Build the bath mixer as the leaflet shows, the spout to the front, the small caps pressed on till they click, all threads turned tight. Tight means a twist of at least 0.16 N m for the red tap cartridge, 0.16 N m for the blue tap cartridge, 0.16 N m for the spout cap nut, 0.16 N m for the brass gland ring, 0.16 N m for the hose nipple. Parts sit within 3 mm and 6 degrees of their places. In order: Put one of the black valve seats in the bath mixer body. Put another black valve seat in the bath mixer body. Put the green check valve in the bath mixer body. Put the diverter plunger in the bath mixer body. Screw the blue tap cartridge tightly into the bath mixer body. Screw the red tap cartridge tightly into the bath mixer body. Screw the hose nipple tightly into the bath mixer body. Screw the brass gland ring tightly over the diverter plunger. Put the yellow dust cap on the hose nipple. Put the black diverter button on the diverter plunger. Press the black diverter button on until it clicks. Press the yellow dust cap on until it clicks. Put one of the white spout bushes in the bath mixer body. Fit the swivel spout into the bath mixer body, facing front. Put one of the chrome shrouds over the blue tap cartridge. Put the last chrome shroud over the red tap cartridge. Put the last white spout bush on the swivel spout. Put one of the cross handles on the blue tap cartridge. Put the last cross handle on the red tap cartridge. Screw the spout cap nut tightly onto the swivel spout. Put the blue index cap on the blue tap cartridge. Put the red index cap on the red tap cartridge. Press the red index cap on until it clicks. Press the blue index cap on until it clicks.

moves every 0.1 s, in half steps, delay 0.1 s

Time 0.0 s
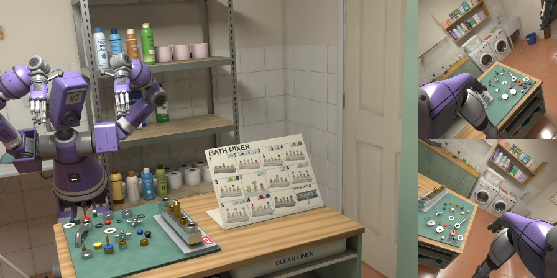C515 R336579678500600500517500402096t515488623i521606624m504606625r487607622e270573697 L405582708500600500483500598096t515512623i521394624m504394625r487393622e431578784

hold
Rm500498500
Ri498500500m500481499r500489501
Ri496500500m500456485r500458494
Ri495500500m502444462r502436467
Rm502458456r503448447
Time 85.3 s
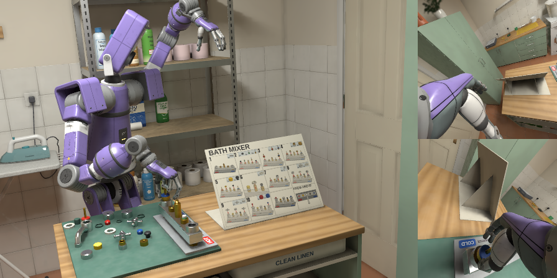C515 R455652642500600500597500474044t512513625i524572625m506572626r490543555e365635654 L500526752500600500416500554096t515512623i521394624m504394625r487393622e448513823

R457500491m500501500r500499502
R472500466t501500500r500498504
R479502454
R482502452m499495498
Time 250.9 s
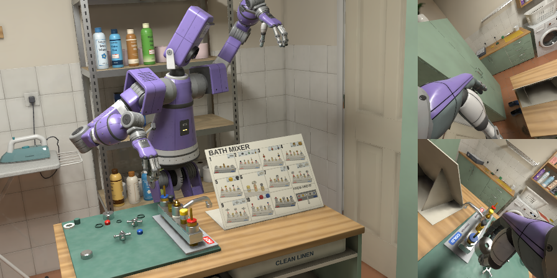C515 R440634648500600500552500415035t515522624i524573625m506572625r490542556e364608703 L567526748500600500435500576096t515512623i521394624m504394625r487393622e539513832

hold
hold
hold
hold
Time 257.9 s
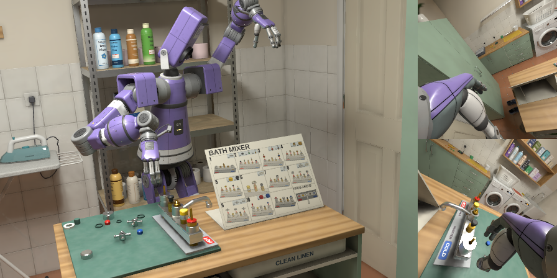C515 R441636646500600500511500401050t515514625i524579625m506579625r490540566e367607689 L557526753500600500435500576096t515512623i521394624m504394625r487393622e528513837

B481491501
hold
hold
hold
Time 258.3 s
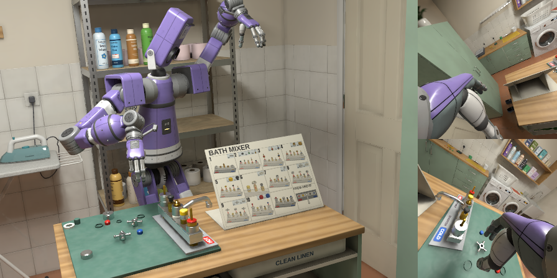C515 R430636651500600500511500401050t515514625i524579625m506579625r490540566e357607694 L545526759500600500435500576096t515512623i521394624m504394625r487393622e517513842

hold
hold
hold
hold
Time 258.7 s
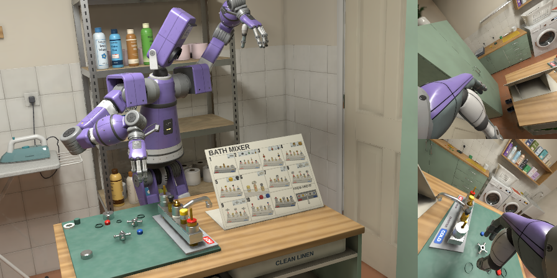C515 R431636651500600500511500401050t515514625i524579625m506579625r490540566e357607693 L547526759500600500435500576096t515512623i521394624m504394625r487393622e518513842

hold
hold
hold
R484504501500508500500
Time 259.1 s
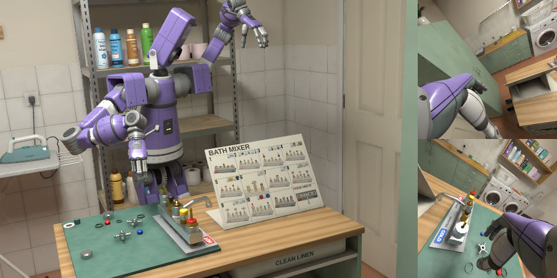C515 R431636651500600500511500401050t515514625i524579625m506579625r490540566e357607693 L547526758500600500435500576096t515512623i521394624m504394625r487393622e518513842

R465512500500516500500
R444530501500526500500
R430550501500532500500
R416568500500540500500
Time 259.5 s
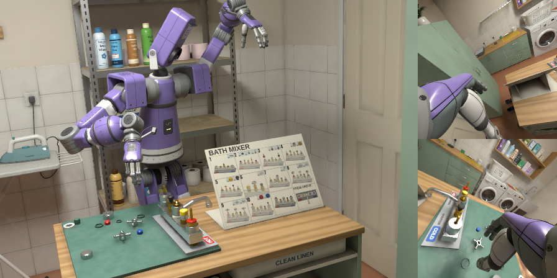C515 R424639651500600500500500400050t515514625i524579625m506579625r490540566e353607697 L547526758500600500435500576096t515512623i521394624m504394625r487393622e518513842

R411574501500542500500
R411576501500542500500
R418570501498540501500
R433556501499532503500
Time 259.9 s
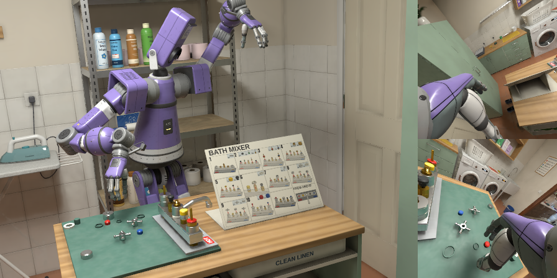C515 R406654651501600500470500405050t515514625i524579625m506579625r490540566e346612711 L547526758500600500435500576096t515512623i521394624m504394625r487393622e518513842

R453538501501522502500
R471524499500514500500
R484516501500508500500
hold
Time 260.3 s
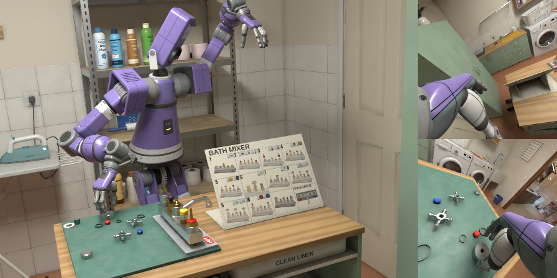C515 R394664651501600500452500412050t515514625i524579625m506579625r490540566e345616719 L547526758500600500435500576096t515512623i521394624m504394625r487393622e518513842

R498502501
R500500500
hold
hold
R500518500e500500500
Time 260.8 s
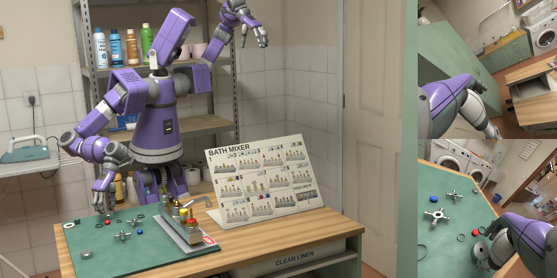C515 R393665651500600500451500413050t515514625i524579625m506579625r490540566e345616720 L547526758500600500435500576096t515512623i521394624m504394625r487393622e518513842

R500536500e504504500
R500532500
R500518500t500503500i500497500m500497500
R500510500498500501500t500505500i500495500m500495500
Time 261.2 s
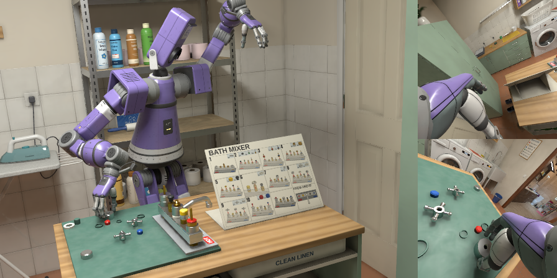C515 R393671651500600500451500413050t515514625i524579625m506579625r490540566e345617720 L547526758500600500435500576096t515512623i521394624m504394625r487393622e518513842

R500506500i500495500m500495500
Rt500505500i500495500m500495500
Rt500505500i500495500m500495500
Rt500506499i500495500m500495500
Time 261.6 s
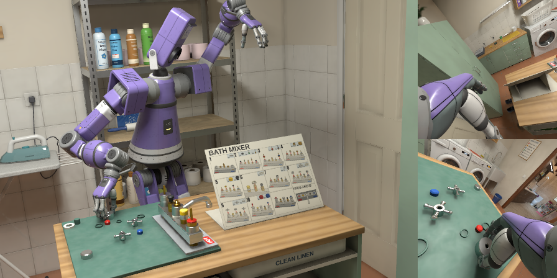C515 R393672651500600500451499413039t515520625i524573625m506573625r490540566e346617720 L547526758500600500435500576096t515512623i521394624m504394625r487393622e518513842

Rt500502499i500499500m500499500
Rt501506499i500498500m500498499r500500499
Rt501511498i499497499m500496498r500500497
Rt501513498i499495499m500495498
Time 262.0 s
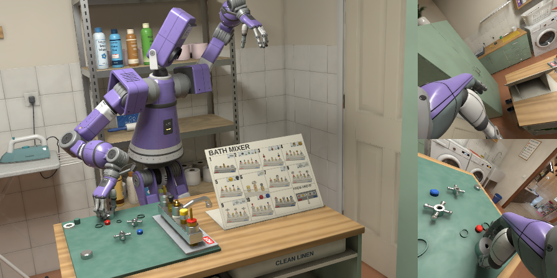C515 R393672651500600500451499413037t515520625i524572626m506572625r490540565e346617720 L547526758500600500435500576096t515512623i521394624m504394625r487393622e518513842

Rr500500497
Rt501512498i500494499m500494499r500500497
hold
R500498500r500500497
R500494500
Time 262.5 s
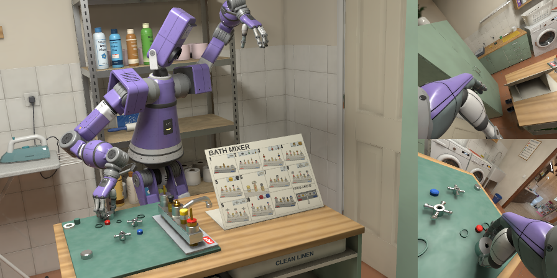C515 R393672651500600500451499413035t515522625i524572625m506571625r490540561e346617720 L547526758500600500435500576096t515512623i521394624m504394625r487393622e518513842

R503488498i499494499m500494498r500501497
R514478492500498500500
R526468482500494500500
R543460471502488499500r500501498
